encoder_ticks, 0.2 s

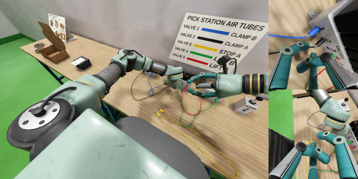R joints 62 34 -38 123 -119 98 -91, 436 -30 307, 10 76 -64, 78 -46 -42, 29, tips 0 28 100, 17 10 147, -17 10 147. L joints 81 16 -101 80 -148 75 54, 656 48 60, 50 -2 -86, 86 -3 50, 28, tips 0 -28 103, 17 -9 146, -17 -9 146. Torso joints 430. Base. Head 33 52. Camera 91 38 609, 52 33 -79, 54 -84 0
2749,2432,1621,3444,696,3162,1009,29,0,28,100,17,10,147,-17,10,147,2968,2226,895,2956,365,2900,2660,28,0,-28,103,17,-9,146,-17,-9,146,430,0,0,2048,2419,2638

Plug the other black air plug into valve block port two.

2746,2422,1562,3466,611,3195,1140,28,0,28,101,18,10,148,-18,10,148,3009,2349,882,3128,385,2877,2613,28,0,-28,103,17,-9,146,-17,-10,146,430,0,0,2048,2419,2638
